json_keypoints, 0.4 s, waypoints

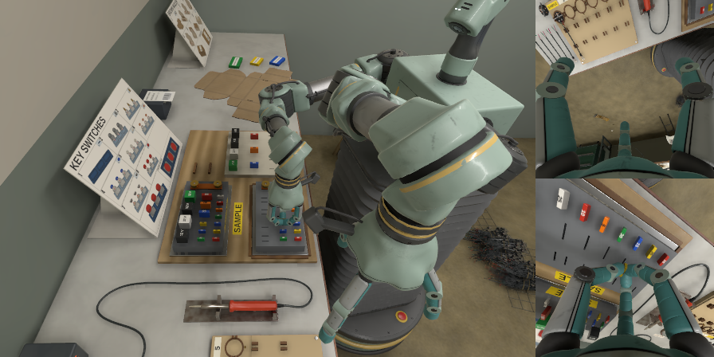R 440 90 73, 0 -1 -100, 18 98 -1, 0, tips 0 -9 144, 4 6 144, -5 6 144. L 430 440 353, 0 0 -100, 0 -100 0, 142, tips 0 82 147, 71 -41 147, -71 -41 147. Base. Camera 617 605 754, -17 -69 -70, -98 21 4
{"right": {"points": [440.1, 90.7, 192.9, 437.8, 80.2, 72.9, 441.4, 99.9, 72.8], "thumb": [0.0, -8.7, 144.0], "index": [4.1, 5.6, 144.4], "middle": [-5.2, 5.5, 143.9]}, "left": {"points": [430.6, 439.7, 472.8, 430.2, 358.6, 352.8, 430.3, 520.7, 352.7], "thumb": [0.0, 82.0, 146.6], "index": [71.1, -41.0, 146.5], "middle": [-71.1, -41.0, 146.5]}, "base": [0.0, 0.0, 0.000]}

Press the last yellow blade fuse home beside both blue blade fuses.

{"right": {"points": [440.3, 90.5, 190.9, 434.1, 55.9, 71.0, 446.9, 124.6, 70.9], "thumb": [0.0, 24.0, 117.2], "index": [-33.5, -19.7, 96.9], "middle": [32.4, -18.7, 98.3]}, "left": {"points": [430.4, 439.5, 472.8, 430.2, 358.5, 352.8, 430.3, 520.6, 352.9]}, "base": [0.0, 0.8, 0.001]}
